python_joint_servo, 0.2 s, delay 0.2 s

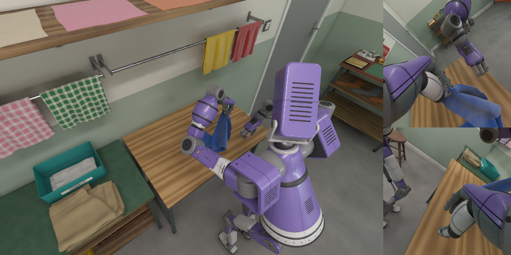R joints 65 78 -54 128 101 -58 -49, 337 -196 113, 0 0 -100, 4 100 0, 41, tips 14 19 124, 21 75 125, 4 75 125, -13 75 122. L joints 95 12 -48 96 82 -92 -17, 458 -75 281, 0 0 -100, -1 100 0, 0, tips 12 -44 122, 22 -55 126, 3 -56 126, -13 -48 122. Torso joints 435. Base. Camera -60 556 1052, 53 -39 -75, -57 -82 2
right.servo_j([1.142, 1.356, -0.950, 2.226, 1.769, -1.021, -0.864])
right.gripper.move(0.041)
right.move_thumb(0.014, 0.019, 0.124)
right.move_index(0.021, 0.075, 0.125)
right.move_middle(0.004, 0.075, 0.125)
right.move_ring(-0.013, 0.075, 0.122)
left.servo_j([1.657, 0.215, -0.831, 1.669, 1.425, -1.608, -0.293])
left.gripper.move(0.000)
left.move_thumb(0.012, -0.044, 0.122)
left.move_index(0.022, -0.055, 0.126)
left.move_middle(0.003, -0.056, 0.126)
left.move_ring(-0.013, -0.048, 0.122)
torso.move(0.435)
base.move(0.000, 0.000, 0.000)

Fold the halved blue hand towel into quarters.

right.move_thumb(0.015, 0.020, 0.124)
left.move_thumb(0.020, -0.075, 0.105)
left.move_index(0.019, -0.032, 0.115)
left.move_middle(0.005, -0.044, 0.119)
left.move_ring(-0.013, -0.049, 0.122)
